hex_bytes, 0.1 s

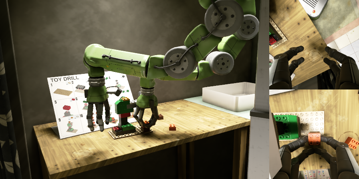R 39 383 1067, -6 99 10, 92 1 38, 25, tips 19 -19 145, 18 22 145, -18 6 141, -18 -4 141. L -143 306 877, 0 100 0, -14 0 -99, 57, tips 18 37 147, 18 -37 147, -18 -37 146, -18 36 146. Base. Camera 427, -1 20 98, 100 4 0

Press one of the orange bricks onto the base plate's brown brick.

7FF8017EA800800800EC58008008008008008008008008008008008008058007FD8008008008A7800800800800800800800800800800800800800800800
